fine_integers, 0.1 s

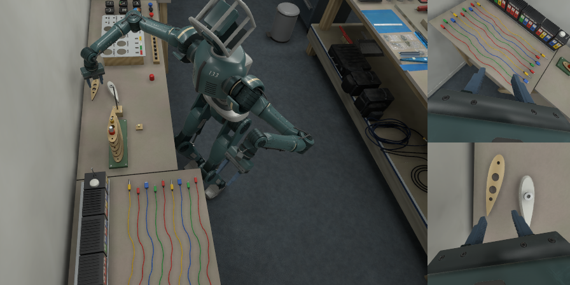R 469 -496 100, 0 -9 -100, -99 14 -2, 55. L 362 439 282, 67 0 -74, 0 -100 0, 57. Base. Camera 866 794 1357, -44 -39 -81, -76 64 11
46935,-49561,10011,20181,-23311,1083,5473,36226,43937,28175,-29312,34,-11279,5726,0,0,0

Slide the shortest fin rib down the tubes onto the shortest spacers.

46332,-52536,8213,18404,-24982,700,5473,36223,43943,28151,-29313,32,-11274,5726,5,0,3
